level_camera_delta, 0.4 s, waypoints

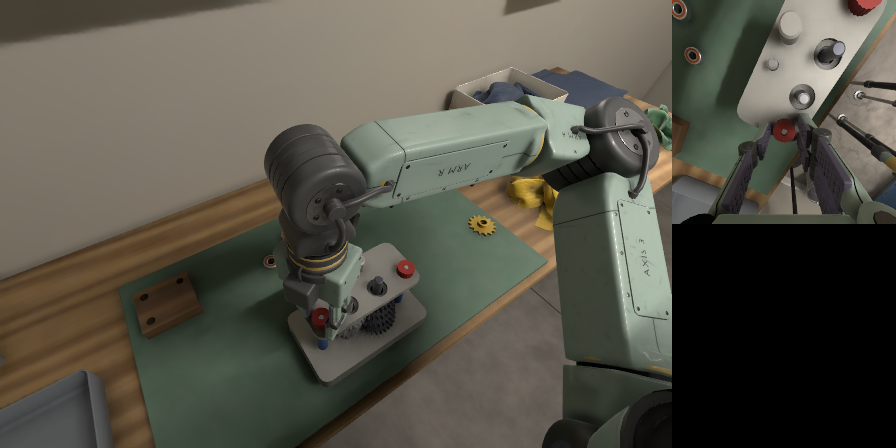R -17 427 209, 0 100 0, 88 0 -47, 34. Base. Camera 1421, 1 75 66, 100 -1 0

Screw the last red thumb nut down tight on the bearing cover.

R500500500500395500500 B500500500
